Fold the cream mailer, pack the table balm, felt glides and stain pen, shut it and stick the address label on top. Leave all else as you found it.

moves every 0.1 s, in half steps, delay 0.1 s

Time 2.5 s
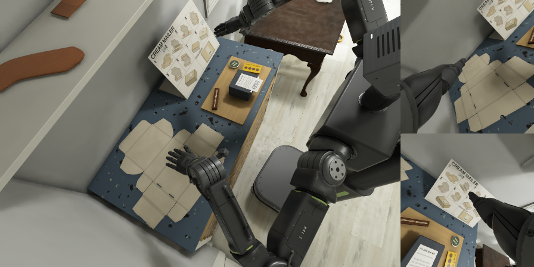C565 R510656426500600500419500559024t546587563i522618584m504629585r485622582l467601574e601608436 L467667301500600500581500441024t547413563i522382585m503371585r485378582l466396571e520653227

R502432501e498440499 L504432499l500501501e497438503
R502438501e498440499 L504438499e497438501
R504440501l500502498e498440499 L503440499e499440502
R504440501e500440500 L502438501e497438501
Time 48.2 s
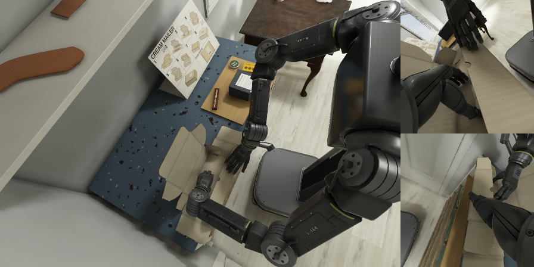C565 R516731323515598516430522432025t546587563i523620582m504629585r489626575l465606568e543658401 L474735296493600503471501404069t511502604i518419605m504422605r490419602l477419589e531672242

Ri500500499r492491510l503495506 Lt505503500m499499500
Rr492490511l504494506 Li501500500m499498501
Rm500499499r492490512 Lt506503500
Rr491489512l504495506 Li500501500m499497501
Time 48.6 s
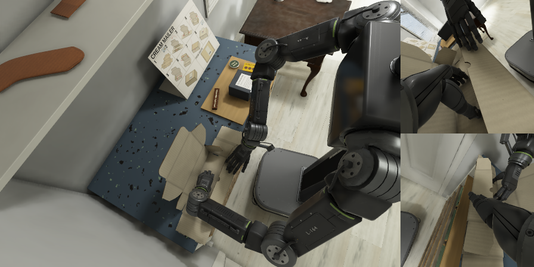C565 R516730323514598516430522432025t546587563i523620581m504629586r488626576l467603570e543658401 L474735296493600502471500404070t511502604i519417605m504421605r490419602l477419589e531672242

R501518504507504488500m500500499r491489512l503494507 Lt507502500
R498516506m500500501r491487513l501496504 Li499502500m499497501
Ri500500501m500499502r491487514l500497503
Rm500500501r491486514 Lm499496501
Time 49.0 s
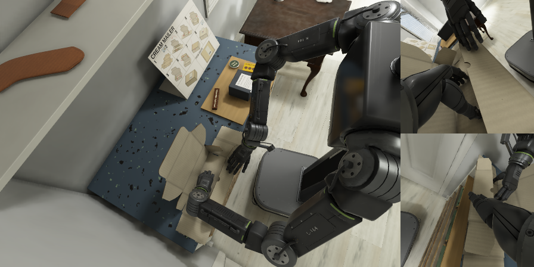C565 R517731323515598516430522432025t546587563i523620581m504629585r486626576l470598576e543658401 L475735296493600503471500404071t511503604i519418605m503421605r490419602l477419589e531672242

Rr491485515l499500500 Lt507501500i499502501
Rm500501499r491483516l498500500
Lt507501500i499502501m499496501
Ri500500499r491483516l498501499 Lt506500500m500496501
Rr492482517l498502499 Li499503500m500495501
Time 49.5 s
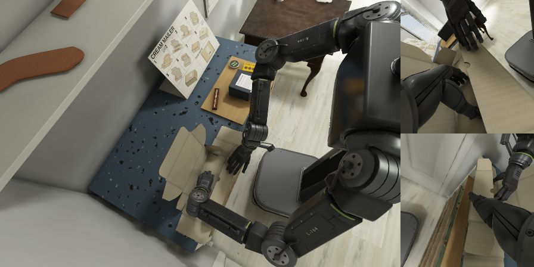C565 R517731322514598516430522432025t546587563i523620582m504629586r485625577l468598577e543658401 L475735295493600503470501404072t513503604i518418605m503420605r490419602l477419589e531672242

Rr492481517l498502498
Rr492481518l498502497 Lt506499500i500503500
Rr492480518l500501498 Li500503501
Ri500500501r492479518l500503497 Lt506499501
Rr492479518l500503496
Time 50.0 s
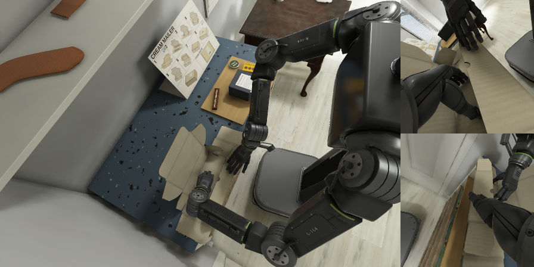C565 R516730322514598516430521432025t546587563i523620581m504629585r485625578l467600576e543658401 L474735295493600503471501404071t513503604i517419605m503420605r490419602l477419589e531672242

Rr492478519 Lt505498501m499495501
Rr493477519
Rr493476519 Lt501494501m500500501
Ri500500499r493476520 Lt500485501i500507501m500504500
Rr493475520 Lt500475500i500512501m500506500
Rr493474520 Lt501474500m500507500
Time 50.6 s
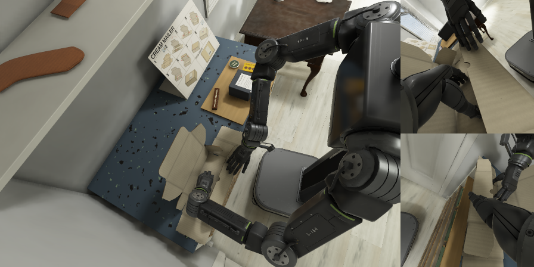C565 R516730322514598516430521431025t546587563i523620582m504629585r485624579l467601574e543658401 L475735295493600503471500404068t513501605i517420606m503421605r490419602l477419589e531672242

Li500512501
Lt501483500i500509501m500501500
Rr494473520 Lt501490500i500506500m500497500
Rr494472521 Lt501495500i501504500m500496500
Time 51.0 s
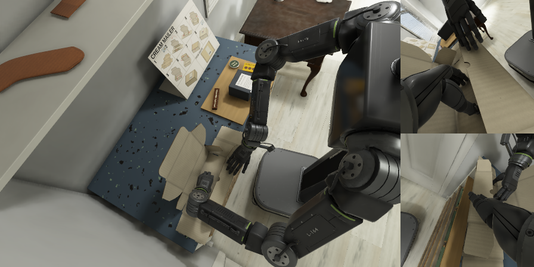C565 R516730322514598516430521431025t546587563i523620581m504629585r484624579l467601574e543658401 L475735295493600502471500404059t512496606i517422606m503426605r490419602l477419589e531672242

Ri500500501 Lt501498500i501502500m500496500
Lt501499500i501501500
Rr494471521 Lt501500500i501500500
Lt501501500i500499500m500498500
Lt501502500
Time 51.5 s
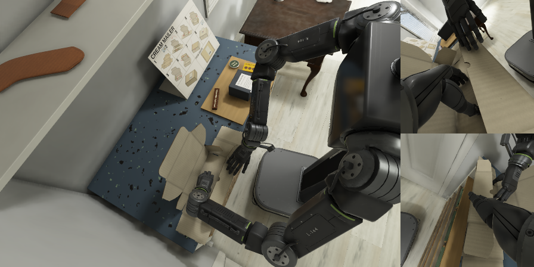C565 R516730322514598516431521431025t546587563i523620582m504629585r485622581l467602574e543658401 L475735295493600502471500404063t512497605i517423606m503421605r490419602l477419589e531672242

Rr495471520
Ri500500499l500502498 Lt501503500i501498500
Lm500499500
hold
Rr494473519l499502498
hold
Rr493473519
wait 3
Rr493474518
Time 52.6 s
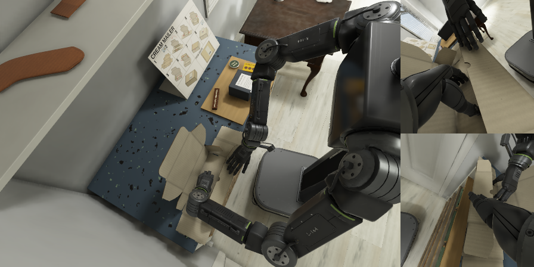C565 R516730322514598516431521431025t546587563i523620581m504629585r486621582l466604571e543658401 L475735295493600502471500404064t512498605i517423606m503420605r490419602l477419589e531672242

Lt501503499
hold
hold
hold
hold
hold
hold
Rr492474518
hold
hold
hold
Rr492475517
hold
hold
hold
hold
hold
hold
hold
hold
hold
Rr491476517
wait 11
R502508513
R507494517510508484500
R514474520510510484500r491477517
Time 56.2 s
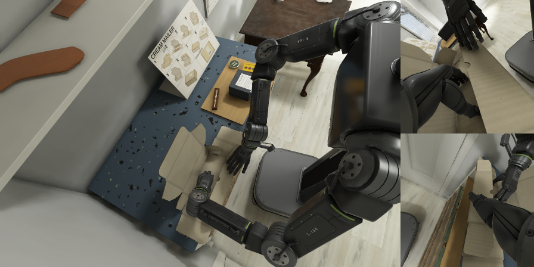C565 R517730322514598516431521431025t546587563i523620581m504629585r486620583l466604571e543658401 L475735295493600503471501404064t512498604i517423606m503420605r490419602l477419589e531672242

R520458522510512484500r491479514
R529458521509512486500r491485508
R536466517508510490500r492496501e496484516
R547482512505510493500r494500499e502494513
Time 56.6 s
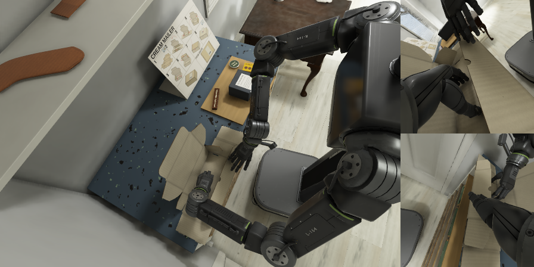C565 R520724325520596519429528435025t546587563i523620581m504629585r478599599l466604571e542655404 L474735295493600503471501404064t513498604i518423606m503420605r490419602l477419589e531672242

R554496511504510495500r499507496
R562510518503512497500r501508495
R568522531503516497500r502506496
R573534552501524498500r502503498
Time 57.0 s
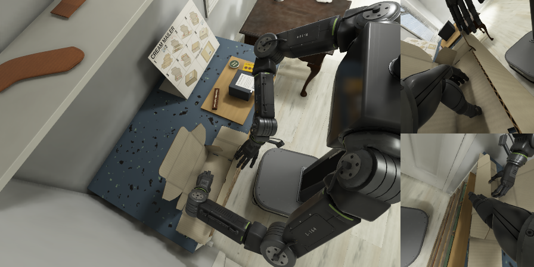C565 R528723327523595519427530439025t546587563i523620581m504629585r478609592l466604571e544656406 L474735295493600503471501404064t513498604i518423606m503420605r490419602l477419589e531672242

R567542569501526498500r504510492
R525534579501516496500i500500501r505510491
R478522579504498495500r506508493l500501499
R437510564504478495500r504504496l500500499e486450533
